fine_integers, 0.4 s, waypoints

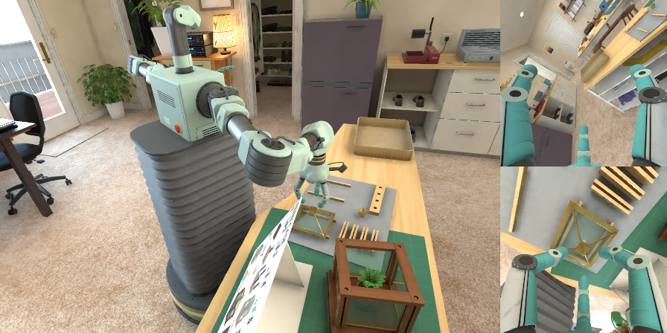R 183 -483 129, -1 0 -100, -92 -39 1, 54, tips 0 -35 146, 30 17 146, -30 18 147. L 420 326 334, 57 -81 -13, -79 -50 -36, 142, tips 0 82 147, 71 -41 147, -71 -41 147. Base. Camera -418 -973 740, 49 69 -52, 79 -61 -7
18339,-48324,12929,26100,-17342,-84,5404,0,-3534,14642,2990,1742,14636,-3044,1751,14670,41956,32630,33386,16662,-12974,17725,14210,0,8201,14657,7109,-4106,14653,-7109,-4104,14653,0,0,0

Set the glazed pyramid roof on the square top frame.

18388,-48207,12317,26180,-17310,-109,5371,0,-3433,14644,2959,1751,14566,-2942,1694,14673,41953,32595,33411,16650,-12979,17740,14210,0,8202,14656,7110,-4106,14652,-7110,-4105,14652,3,-4,1
